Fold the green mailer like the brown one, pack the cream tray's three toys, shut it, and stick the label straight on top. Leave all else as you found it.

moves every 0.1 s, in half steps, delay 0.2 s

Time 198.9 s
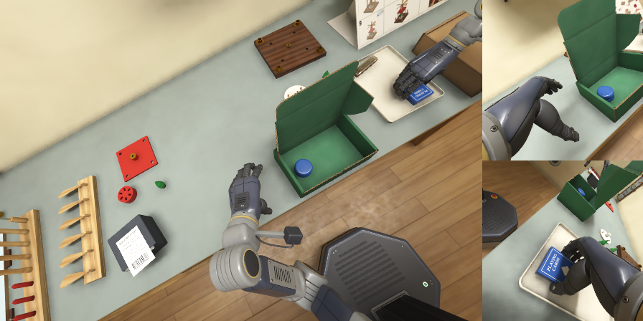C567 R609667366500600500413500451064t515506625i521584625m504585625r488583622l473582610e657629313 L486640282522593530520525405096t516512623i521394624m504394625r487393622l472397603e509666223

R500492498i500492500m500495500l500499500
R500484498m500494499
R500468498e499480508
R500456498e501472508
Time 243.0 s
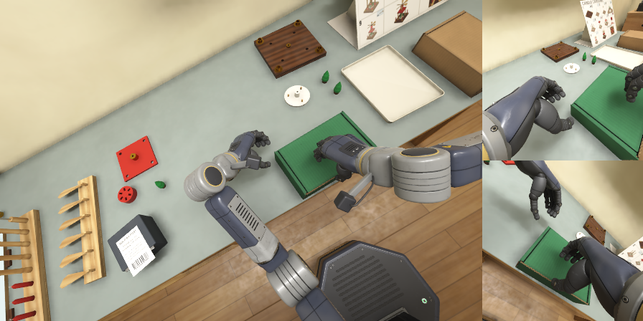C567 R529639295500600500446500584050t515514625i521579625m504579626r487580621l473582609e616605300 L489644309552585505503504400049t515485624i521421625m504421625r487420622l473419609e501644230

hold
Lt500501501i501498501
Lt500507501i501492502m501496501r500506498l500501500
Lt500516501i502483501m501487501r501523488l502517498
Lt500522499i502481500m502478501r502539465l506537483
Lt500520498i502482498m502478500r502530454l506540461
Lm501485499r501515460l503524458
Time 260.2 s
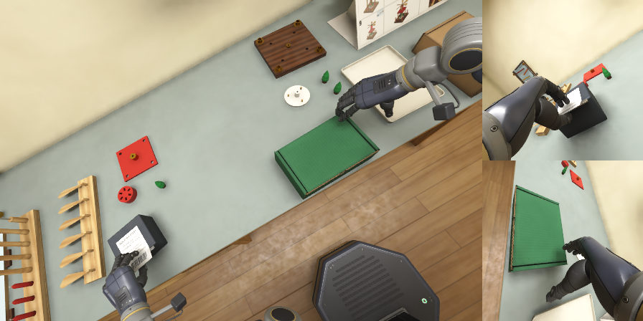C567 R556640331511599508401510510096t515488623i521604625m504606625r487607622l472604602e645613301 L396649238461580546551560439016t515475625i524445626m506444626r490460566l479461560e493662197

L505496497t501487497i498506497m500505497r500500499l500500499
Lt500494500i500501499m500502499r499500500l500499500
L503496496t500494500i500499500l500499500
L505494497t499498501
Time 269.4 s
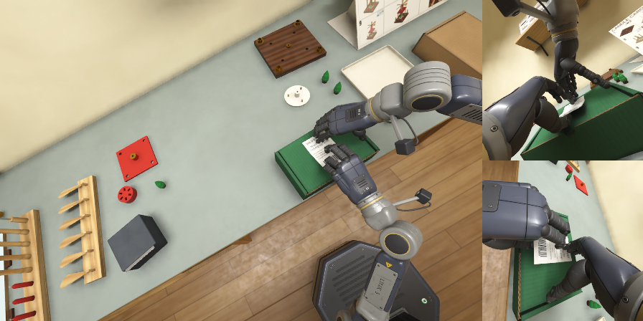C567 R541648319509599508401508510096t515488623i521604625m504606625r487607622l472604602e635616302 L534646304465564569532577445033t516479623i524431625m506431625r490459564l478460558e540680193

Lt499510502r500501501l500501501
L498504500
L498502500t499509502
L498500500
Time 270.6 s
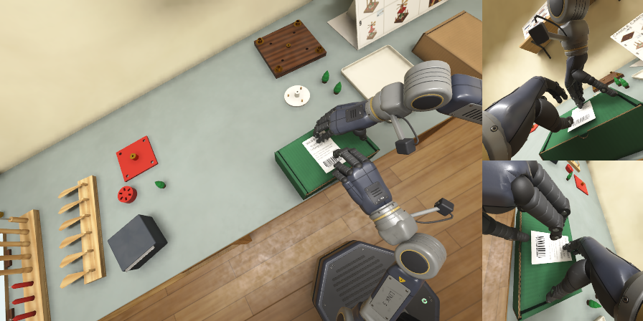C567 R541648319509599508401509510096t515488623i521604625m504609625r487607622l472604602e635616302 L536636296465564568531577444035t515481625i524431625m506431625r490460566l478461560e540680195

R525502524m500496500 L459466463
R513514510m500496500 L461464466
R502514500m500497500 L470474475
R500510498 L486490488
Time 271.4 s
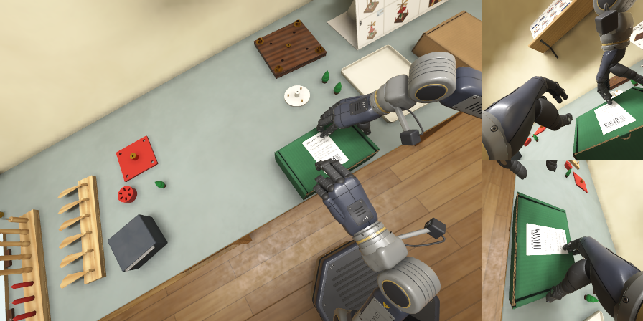C567 R545648323510599508401510510096t515488623i521604625m504607625r487607622l472604602e637616302 L523627286465564568532577444031t515477625i524430625m506431625r490460566l478461560e539680196

R443502465m499500500
R473514482m500501500
R497516495m500501500
hold
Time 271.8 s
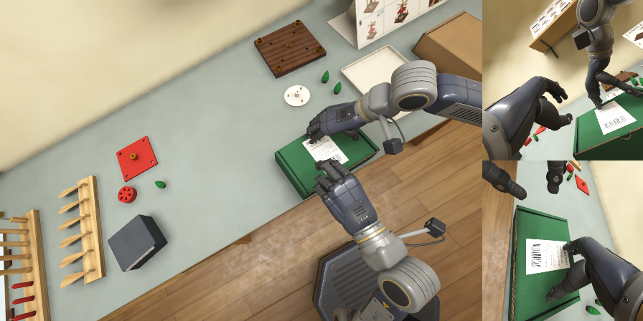C567 R535648318511599508401510510096t515488623i521604625m504605625r487607622l472604602e629614302 L523626286465564568532577444031t515477625i524430625m506431625r490460566l478461560e539679195

R502504500m500502500
R502494500
R525490484
R559492461
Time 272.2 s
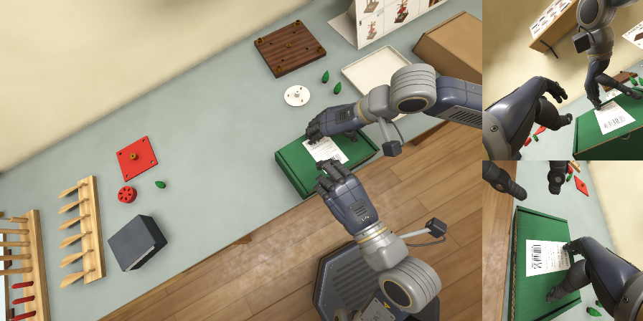C567 R535648318510599508401510510096t515488623i521604625m504606625r487607622l472604602e630615302 L524627287465564568532577444031t515477625i524430625m506431625r490460566l478461560e539679195

R561502459e555508498
R530514478
R505516495
hold
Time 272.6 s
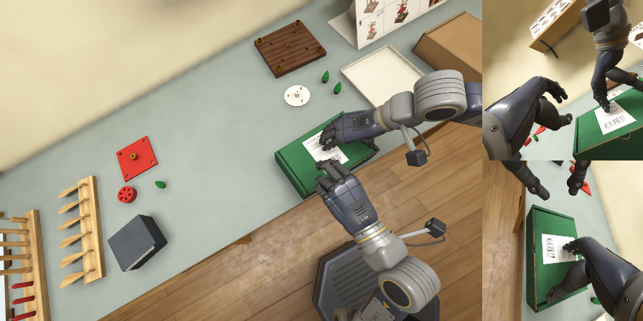C567 R545648312510599508401510510096t515488623i521604625m504607625r487607622l472604602e639616302 L524626286465564568531577444031t515477625i524430625m506431625r490460566l478461560e539680196

R500502500
R500490500m500501501
R500488472
R501490429
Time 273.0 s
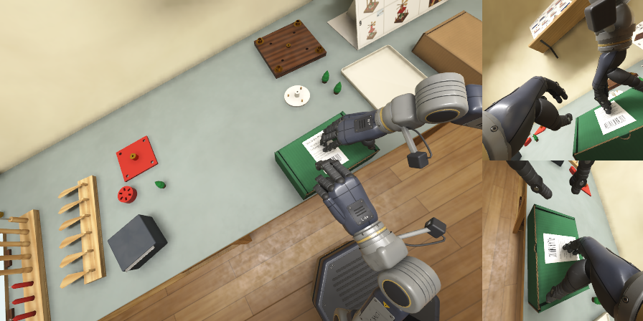C567 R545648312510599508401510510096t515488623i521604625m504607625r487607622l472604602e639616302 L524627287465564568532577444031t515477625i524430625m506431625r490460566l478461560e539680196

R503502430
R502516464e504506499
R501518492e504506499
Re500502500
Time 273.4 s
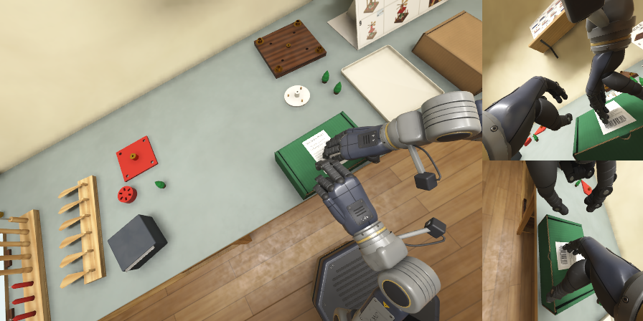C567 R545648300511599508401510510096t515488623i521604625m504606626r487607622l472604602e639617301 L524626286465564568532577444031t515477625i524430625m506431625r490460566l478461560e539679195

R500500500
R500490500
R522486512
R556490529
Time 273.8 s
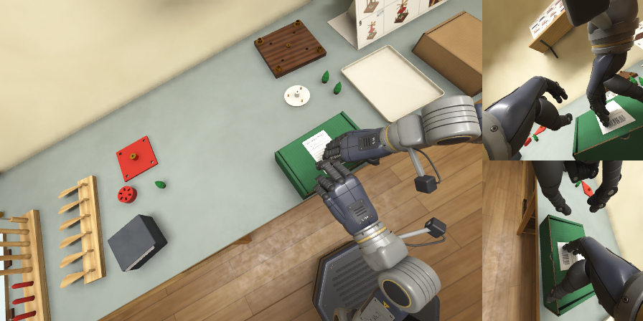C567 R545648300510599508401509510096t515488623i521604625m504607625r487607622l472604602e640617301 L524627287465564568532577444031t515477625i524430625m506431625r490460566l478461560e539680196

R558502529
R528516513
R504518501e509506497
hold
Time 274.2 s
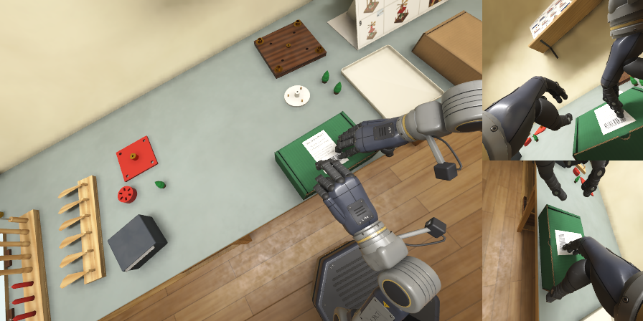C567 R554648306510599508401510510096t515488623i521604625m504606625r487607622l472604602e648619300 L524626287465564568532577444031t515477625i524430625m506431625r490460566l478461560e539680196

R498500498
R500490498
R518464503
R547436509
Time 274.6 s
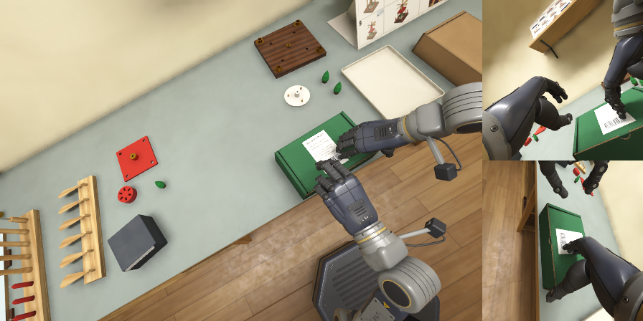C567 R554648306510599508401510510096t515488623i521604625m504606626r487607622l472604602e648618300 L524627287465564568532577444031t515477625i524430625m506431625r490460566l478461560e539680195

R569422513
R573420513e550464490
R551442508
R522474503
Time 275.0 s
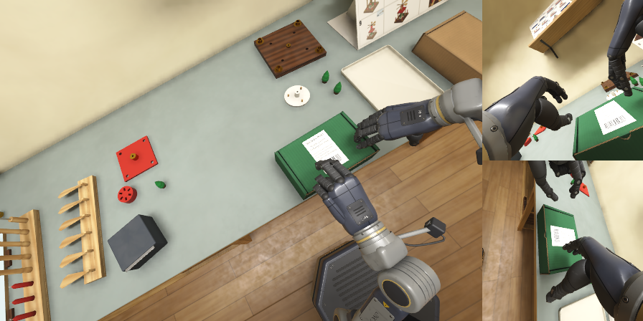C567 R567632308511599508401510510096t515488623i521604625m504606626r487607622l472604602e657612298 L524627286465564568532577444031t515477625i524430625m506431625r490460566l478461560e539680196

hold
hold
hold
hold
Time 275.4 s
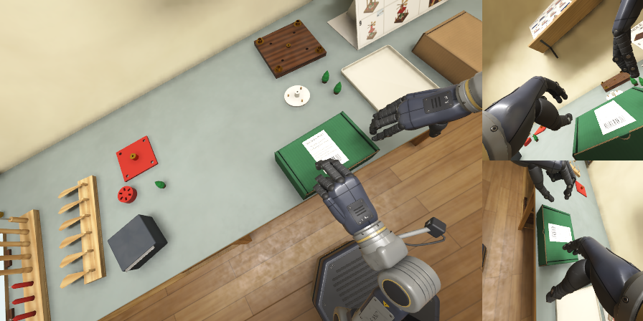C567 R570629309511599507401510510096t515488623i521604625m504606626r487607622l472604602e659610298 L524627287465564568532577444031t515477625i524430625m506431625r490460566l478461560e539680196

hold
L499500496
hold
hold
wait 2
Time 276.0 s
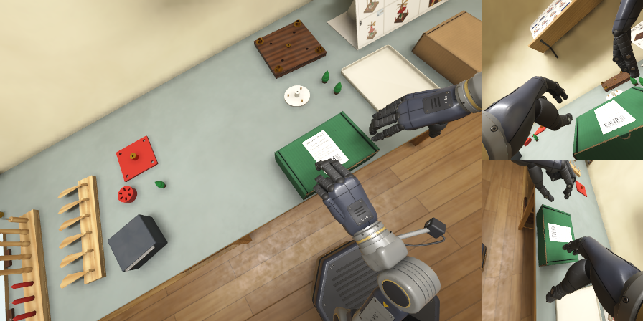C567 R570629309511599508401510510096t515488623i521604625m504606626r487607622l472604602e659610298 L524627286465564568532577444031t515477625i524430625m506431625r490460566l478461560e539680196

hold
hold
hold
hold
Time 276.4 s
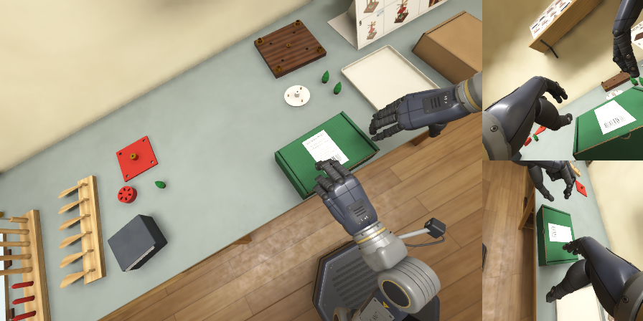C567 R570629309511599508401510510096t515488623i521604625m504606626r487607622l472604602e659610298 L523627286465564568532577444031t515477625i524430625m506431625r490460566l478461560e539680196

hold
hold
hold
hold
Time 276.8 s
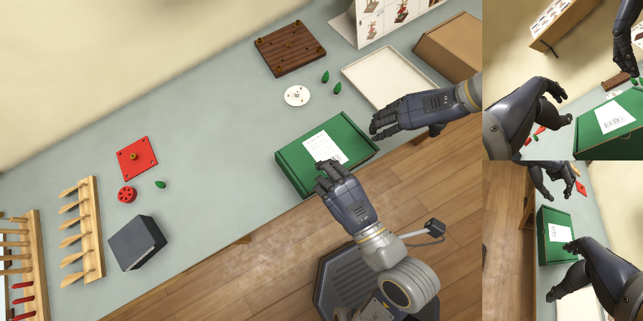C567 R570629309511599508401510510096t515488623i521604625m504606626r487607622l472604602e659610298 L523627286465564568532577444031t515477625i524430625m506431625r490460566l478461560e539680196

done
